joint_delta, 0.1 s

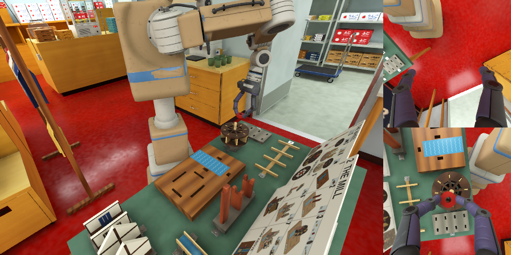R joints 100 11 -121 92 -72 25 58, 316 -189 185, -32 -12 -94, -34 94 -1, 26, tips 0 -19 145, 0 23 146. L joints 142 45 -127 125 -73 30 73, 318 318 363, 0 0 -100, -1 100 0, 126, tips 0 75 146, 0 -74 147. Torso joints 622. Base. Camera -70 -834 597, 20 81 -55, 96 -27 -4

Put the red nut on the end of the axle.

R489468501472502506492485t500508497i500486496 L506499503498497507499500 T496 B500500500
